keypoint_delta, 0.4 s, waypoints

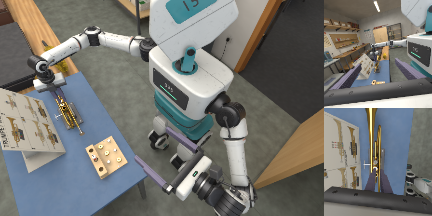R -512 834 596, -1 100 -1, 88 1 47, 15. L 0 545 226, -73 13 67, 68 7 73, 128. Base. Camera 995, 4 83 56, 100 -4 0

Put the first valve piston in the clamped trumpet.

R529479457493500502512499502 L499500500499500500499500500 B500500500
